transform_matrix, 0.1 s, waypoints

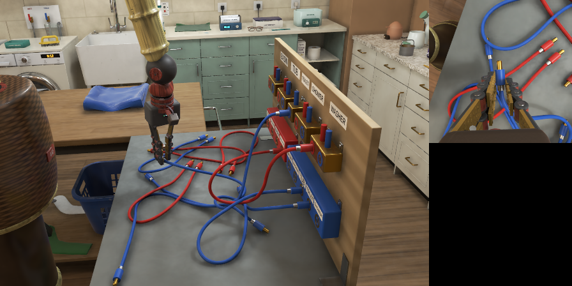R 502 80 113, -8 12 -99, 90 44 -2, 16. Base. Camera 593 -995 664, 5 90 -44, 100 -8 -4
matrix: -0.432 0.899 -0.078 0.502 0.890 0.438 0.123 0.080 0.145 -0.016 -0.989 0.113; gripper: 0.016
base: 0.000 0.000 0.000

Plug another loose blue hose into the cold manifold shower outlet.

matrix: -0.143 0.989 -0.049 0.489 0.989 0.145 0.043 0.051 0.049 -0.042 -0.998 0.143; gripper: 0.000
base: 0.000 0.000 0.001
